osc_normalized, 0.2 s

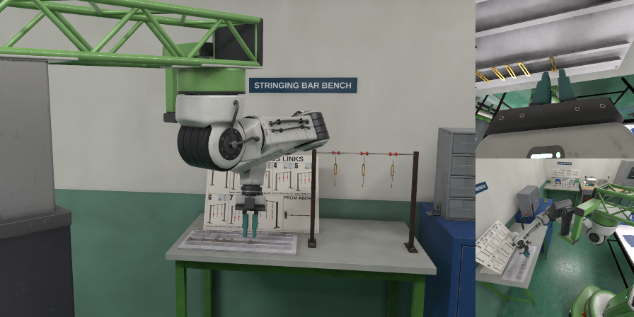R 756 300 873, -20 -16 -97, 61 -79 0, 18. Base. Camera -325 -743 1337, 69 71 -14, 71 -70 0

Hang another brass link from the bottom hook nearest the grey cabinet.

[0.002, 0.001, -0.022, -0.008, 0.013, 0.000, 0.61, 0.000, 0.000, 0.000]
